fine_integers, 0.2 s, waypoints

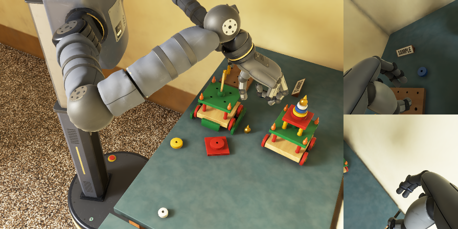R 559 -350 536, 0 0 -100, 100 0 0, 48, tips 15 16 124, 23 78 125, 6 79 125, -10 40 66, -21 39 59. L 546 260 171, 13 7 -99, -97 -19 -14, 28, tips 15 -26 124, 24 -68 125, 6 -68 125, -10 -40 66, -21 -39 60. Base. Camera 447 -990 1101, -10 69 -71, 99 15 0
55901,-35025,53603,-22209,-22211,2,4782,1519,1564,12417,2342,7827,12526,605,7865,12495,-969,4014,6643,-2121,3916,5944,54627,26000,17096,-23218,19079,-925,2772,1492,-2557,12439,2406,-6810,12510,618,-6849,12531,-1018,-4041,6577,-2148,-3920,5959,0,0,0

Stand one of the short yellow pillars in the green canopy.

55922,-35039,53616,-22214,-22219,3,4796,1531,1551,12416,2339,7834,12524,602,7785,12544,-976,4087,6611,-2067,3916,5944,52609,30040,14249,-23329,19176,-977,2726,1509,-2630,12391,2403,-6816,12509,613,-6787,12502,-1023,-4047,6555,-2091,-3931,5944,-6,0,-3
